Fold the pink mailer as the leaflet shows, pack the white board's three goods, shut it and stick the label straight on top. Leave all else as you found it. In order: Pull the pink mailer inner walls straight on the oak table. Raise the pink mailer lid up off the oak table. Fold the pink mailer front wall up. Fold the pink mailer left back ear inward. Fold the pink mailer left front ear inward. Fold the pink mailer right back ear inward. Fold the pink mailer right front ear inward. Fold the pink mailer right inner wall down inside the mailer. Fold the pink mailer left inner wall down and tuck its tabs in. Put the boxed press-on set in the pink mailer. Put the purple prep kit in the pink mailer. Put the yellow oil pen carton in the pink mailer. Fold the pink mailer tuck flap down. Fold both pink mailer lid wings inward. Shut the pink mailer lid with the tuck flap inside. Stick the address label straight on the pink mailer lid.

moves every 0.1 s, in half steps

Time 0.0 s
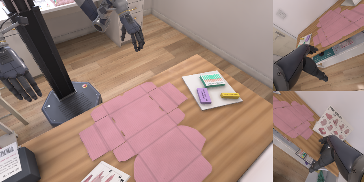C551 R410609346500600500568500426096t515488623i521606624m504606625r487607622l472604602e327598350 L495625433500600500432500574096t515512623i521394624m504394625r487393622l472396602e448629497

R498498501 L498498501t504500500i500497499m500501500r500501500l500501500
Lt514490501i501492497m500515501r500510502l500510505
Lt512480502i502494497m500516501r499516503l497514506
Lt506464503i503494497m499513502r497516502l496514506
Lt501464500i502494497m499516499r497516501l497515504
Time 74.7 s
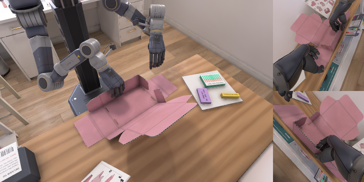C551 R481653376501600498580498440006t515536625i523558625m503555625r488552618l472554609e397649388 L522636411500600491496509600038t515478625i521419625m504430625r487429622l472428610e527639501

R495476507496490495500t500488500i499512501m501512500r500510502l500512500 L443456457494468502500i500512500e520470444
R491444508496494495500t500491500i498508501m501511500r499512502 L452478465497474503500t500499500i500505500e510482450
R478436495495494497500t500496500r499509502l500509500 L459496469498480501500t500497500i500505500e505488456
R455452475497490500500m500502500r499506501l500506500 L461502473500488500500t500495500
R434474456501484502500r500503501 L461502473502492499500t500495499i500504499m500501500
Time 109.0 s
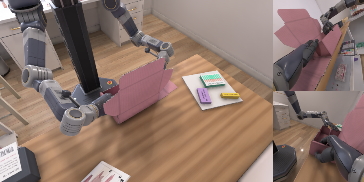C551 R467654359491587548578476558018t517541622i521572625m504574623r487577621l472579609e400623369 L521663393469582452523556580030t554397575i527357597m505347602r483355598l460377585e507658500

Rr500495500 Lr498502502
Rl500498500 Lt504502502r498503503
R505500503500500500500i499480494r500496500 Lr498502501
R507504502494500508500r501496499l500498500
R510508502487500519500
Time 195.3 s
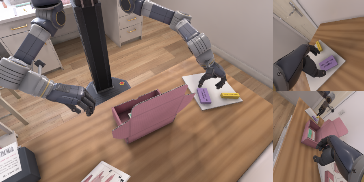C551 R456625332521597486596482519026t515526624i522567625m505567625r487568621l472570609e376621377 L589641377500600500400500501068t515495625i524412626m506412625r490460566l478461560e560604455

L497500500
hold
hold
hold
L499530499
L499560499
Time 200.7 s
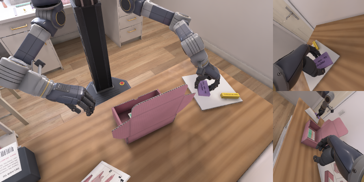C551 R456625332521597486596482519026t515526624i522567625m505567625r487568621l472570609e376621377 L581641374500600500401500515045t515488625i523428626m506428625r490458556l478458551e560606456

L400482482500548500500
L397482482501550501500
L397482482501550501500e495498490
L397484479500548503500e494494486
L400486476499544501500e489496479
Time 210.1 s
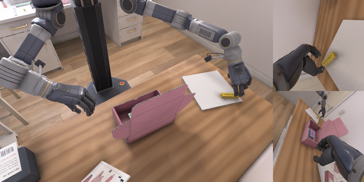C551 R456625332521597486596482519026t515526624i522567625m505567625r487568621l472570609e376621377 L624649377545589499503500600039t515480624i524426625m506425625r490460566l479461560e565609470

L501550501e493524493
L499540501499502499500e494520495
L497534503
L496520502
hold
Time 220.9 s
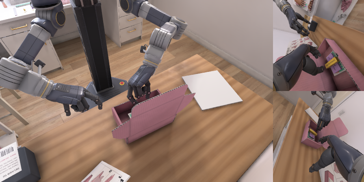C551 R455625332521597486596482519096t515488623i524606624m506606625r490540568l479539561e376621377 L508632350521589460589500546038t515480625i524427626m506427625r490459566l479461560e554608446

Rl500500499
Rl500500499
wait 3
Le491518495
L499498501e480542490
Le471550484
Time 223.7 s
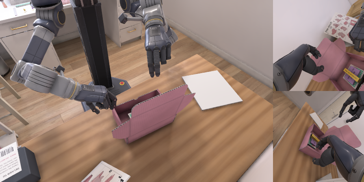C551 R473632338524596485592482536040t515516625i524572626m506571625r490540566l478539560e386624375 L518593350516590459500541591034t515477625i524429626m506429625r490460566l478461560e542617437

R527508511496492499500t500504500i500499500m500499500r500501500l501500500 L530446443491456522500
R527506511496494499500t500505500i500501500m500501500 L531450431492460520500
R529510513497494500500r500500501 L530454425491462519500e466438461
R527508511499492499500t500501500 L529458429491464516500
R517504508 L519474458493478510500
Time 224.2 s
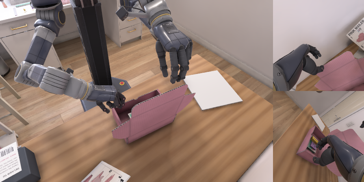C551 R481635340526595484589482542035t515522625i524571625m506571625r490540566l479539560e390624375 L526580331514590459460543581034t515477625i524429626m506429625r490460566l478461560e533601427

L505492488
hold
L500500503499500499500
hold
hold
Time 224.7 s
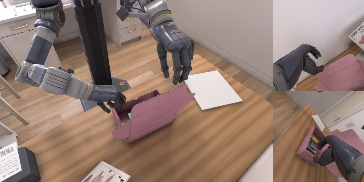C551 R481635340526595484589482542034t515522625i524571625m506571625r490540566l479539560e391624375 L527580331514590458459544580034t515477625i524429626m506429625r490460566l478461560e532600426

R500518503 L500522506
R500538503 L498544509
R500544503 L499550507
R500540503 L499546507
R500538503 L500544506500498500500
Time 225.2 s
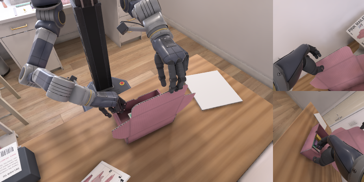C551 R481645340527595484589482542034t515522625i524571625m506571625r490540566l479539560e390629377 L526592332514589458459544580034t515477625i524429626m506429625r490460566l478461560e533609428

R500534503e496512507 L500538503
R499520501 L499522501
L500506503
hold
hold
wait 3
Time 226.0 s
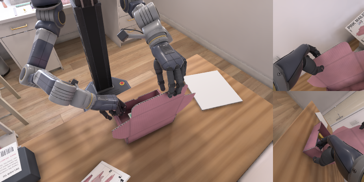C551 R481649340526595484589482542034t515522625i524571625m506571625r490540566l479539560e390631378 L526596332514590458458544579034t515477625i524429626m506429625r490460566l478461560e533613429

R502498504
hold
R500498503
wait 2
Rt500506500i500495500m500495500 Lt500494500i500505500m500505500
hold
Rt500506500i500494500m500495500 Li500506500m500505500
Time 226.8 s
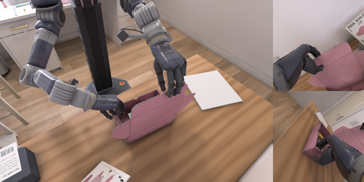C551 R481648340526595484589482542026t515526625i524568626m506568625r490540566l479539560e390631378 L526596332515590458458544579026t515473625i524432626m506432625r490460566l478461560e533613429

Rt500505500i500494500m500495500 Lt500495500i500506500m500505500
Rt500505500i500494500m500495500 Lt500496500i500506500m500505500
Rt500504500i500494500m500495500 Lt500496500i500506500m500505500
Rt500505500i500494500m500495500 Lt500495500i500506500m500505500
Rt500505500i500494500m500495500 Lt500495500i500507500m500505500
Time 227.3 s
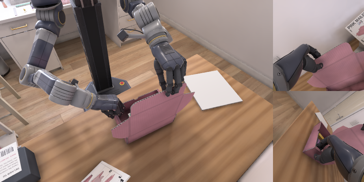C551 R481648340526595484589482542011t515533625i524559626m506560625r490540566l479539560e390631378 L526596332515590458458544579012t515467625i524441626m506440625r490460566l478461560e533613429

Rt500505500i500494500m500495500 Lt500495500i500507499m500505500
Rt500501499i500498499m500499499 Lt500495500i500507499m500505500
Rt501515494i498493496m500494496r500500498l500500499 Lt500495500i500502500m500505500
Rt503529487i497487494m499488493r500500497l500500497 Lt500500499m500505500
Rt505536481i496482492m499483491 Lt501485495i497508497m499505497r500500498l501500499
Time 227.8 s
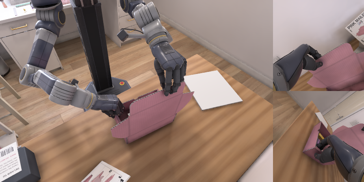C551 R481649340526595484589482542005t515537624i524556625m506557625r490540565l479539559e390631378 L526596332514590458458544579002t515463625i524445626m507446626r490460566l478461560e533613429

Rr500500497l501500497 Lt503472487i496516493m499511493r500500497l501500497
Rt504534482i496481491r500500497l501501497 L500500503t505462480i495519490m498515490r500500497
Lt505464480r500500497l501500497
Rr500500497l500500498 Li494519491m497516491r500500497
Rt504533482l500500498 Lt504465481m496516490r500500497l501500498
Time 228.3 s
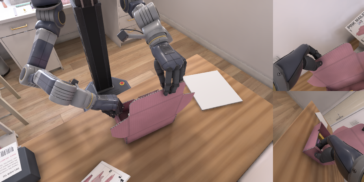C551 R481648340526595484589482542003t516538624i525556625m510557624r491540560l479540554e390631378 L526596332514590458458544580000t516460624i525448625m508447625r490460562l479461556e533613429

Ri495482492m495483491r499500497l500500498 Lr500500497l500500498
hold
Lr500499497l500500498
Rt505533483r500501499l500501499
hold
Lr500499499l500499499
Ri497481491r500501499l500501499
hold
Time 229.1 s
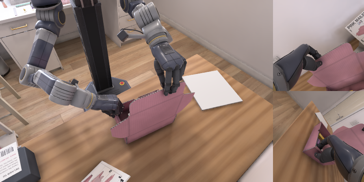C551 R481648340526595484589482542003t516538623i522556625m510557625r490541557l478541551e390631378 L526596332514590458458544580000t516460624i524448626m507447625r490459557l478460552e533613429

Lr499499499l500499499
Rm496482490r500502499
hold
L499500507491500495500
Rt508533483m502484492 L495506514477500487500
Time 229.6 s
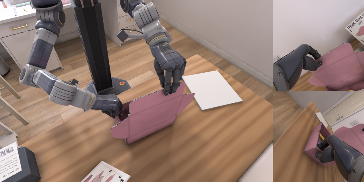C551 R481648340526595484589482543003t513538623i520556625m502557625r490543556l478542551e390631378 L526596332516588456459546578000t516460624i524448626m507447625r490458556l478459551e534614430

L492512520467500483500e517562537
L492518520465500482500e515566543
Ri499480491m499483491 L494524516464500480500
L496532513464500480500
L499542513467500480500
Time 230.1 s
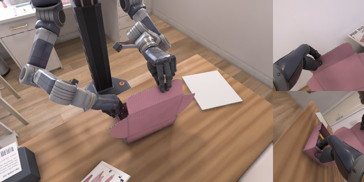C551 R482648341527595484589482542003t516538624i526556625m507557625r490543556l478542551e390631378 L524598336529565429470576557000t516459624i524447626m507447625r490458556l478459551e536632441

Ri494483492m498483490 L501550511468498482500t505467482i494520490m497518489r500499499l500499500
L500548506477498487500
L503534500491500495500
Rm495482489 L504518498
hold
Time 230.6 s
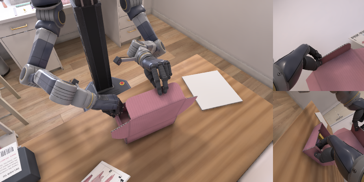C551 R482648341527595484589482542003t517538624i527556626m509557625r490543556l478542551e390631378 L523604337534547419478588542000t516459624i525448626m507447624r490457556l478458551e533644450

hold
Rm499483491 L503518500t504470485i494518492m498515492
L503526500504498501500t501486495i497508497m499507497
Rm501484492 L503532500t500501500i501500500m499500500
L504532498t500501500i501498500m500498500e502506507
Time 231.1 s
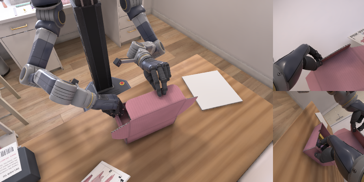C551 R482648341527595484589482543003t516538624i526556625m500557625r490543556l478542551e390631378 L523607337534548419478588542000t516461625i525447626m507446624r490457556l478458551e532645451

L506534497504500501500t500501499i500497500m500497500
Ri493482491 L504534496t500502499i500497499m500497499
L504534496t500509499i500489499m500493499r500501502l500501501
Rt506533483i497480491m505484491 L504534496t500517499i498486498m499486499r500502506l501502505
Ri503479490 L505530494t500514500i498484498m499486499r500501505l501501503
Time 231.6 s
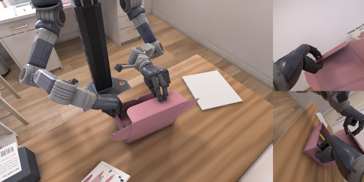C551 R481648341526595484589482543004t514538623i516556625m501557625r490543556l478542551e390631378 L524614337534548419478587543024t516471624i525433625m507432625r490458558l478459553e531648453

L507526493t499507500i498489498m499491499r500501503l501501505
Rt506532484m501483490 L507522493t499501501i498495499m499497500r500500502l500500503
L507522493i498500500r500500502l500500502
L507522493i498503501m499505501r500500502l500500502
Rt503532484 L508522494i499505501m499507500r500500502
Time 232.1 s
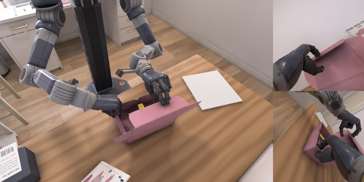C551 R482648340526595484589482542003t515538623i520556625m507557625r490543556l478542551e390631378 L525618335534548419478587543043t515478625i522421624m506419625r490459563l478460558e530649454

L507516495503498503500i499506501m499509500r500500502
Li500506500m499510499r500500502l501501501
Li500505500m500511499
Li501503500m500511499r500501501
Li502501501m500510499
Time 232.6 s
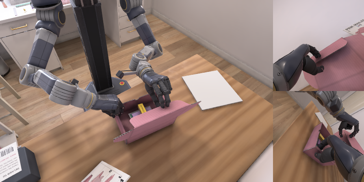C551 R482648340526595484589482542003t515538623i520556625m507557625r490543556l478542551e390631378 L525620334534549420478587544036t515478625i522429625m506426626r490459566l479461560e530649454

Lm500509499
Li501500500
hold
Rt503532484i500480491m498482490
L500504503m500504499
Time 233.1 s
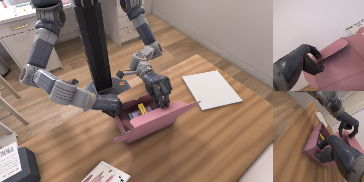C551 R482648340526595484589482542003t515538623i520556625m506557625r490543556l478542551e390631378 L525620334534549420478587544033t515478625i524429625m506430626r490460566l479461560e530649454

L495488514m500503499
L488472525
Rm502483490 L486460528m500501499
L487452526m500500499e514484491
Rt504532484m503484491 L487442526m500499500e516476485
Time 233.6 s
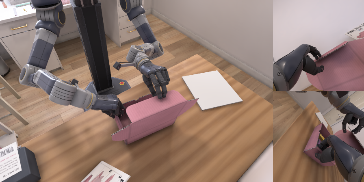C551 R481648340526595484589483543003t513538624i519556625m500556625r490543556l478542551e390631378 L522611340534550420477587544032t515478625i524429625m506432624r490460566l479461560e532648453

L487438526m500498500e513476482
L491458519m500497501
hold
Rt503532484i500479490m505485492
hold
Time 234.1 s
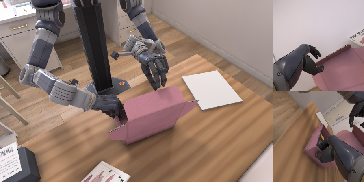C551 R481648340526595484589483542003t514538624i520556625m502556625r490543556l478542551e390631378 L521603343534550420477587545034t515478625i524429625m506429625r490460566l479461560e533644451

Rt501525489i500483492m503488493 L499498504t500499500
Rt499509497i499495498m498495498 L494496516t501494499i500502500m500502500
Rt498500500i498501500m494500500 L486494528t500498500
Rt499498500i497503500m495501500 L483492533t500495499i500503499
Rt500498499i498504500m497502499 L483494533t500501500i500501500
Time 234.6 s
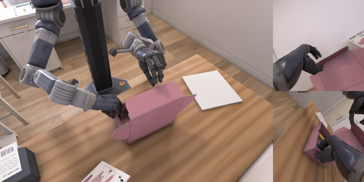C551 R481648340526595484589482542008t513535624i521558625m501558626r490543556l478542551e390631378 L518602348534550420477587544028t515474624i524431625m506431625r490460566l479461560e533646452

Rt500497499i499504500m499503499 L485494535i500499500
R500492503t501489500i501510500m501512500r500498504l500499504 L489494533500502503500
R499460501i502509500m503511500l500499503 L517494535506506514500
R497428500501504501500t501493500i503506500m505506500r500498506l501498506 L548494536514510526500e534490522
R488426489514520505500t501498500m504501500l500500503 L561494537516512530500e542484525
